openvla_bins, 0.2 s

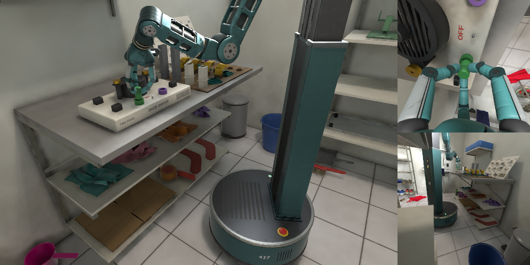R -216 -156 857, -18 86 48, 52 49 -70, 19, tips 0 -17 152, 16 9 151, -16 9 152. Base. Camera 1199, -2 -86 -50

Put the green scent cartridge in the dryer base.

128 135 132 128 128 127 7 128 128 128 128 128 128 127 128 128 128 128 128
